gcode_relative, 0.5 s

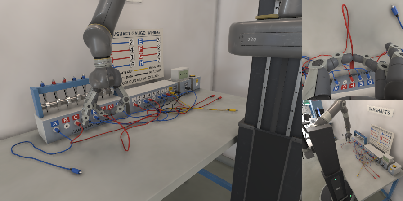R 281 -460 970, 0 7 -100, 90 -43 -3, 0, tips 0 -12 158, 30 95 176, 0 8 161, -30 95 176. Base. Camera 673 132 1255, -68 -66 -33, -69 73 -4

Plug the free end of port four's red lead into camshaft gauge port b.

G91 G1 X81.5 Y-78.7 Z-17.0 A0.8 B0.2 C21.0 S0.0
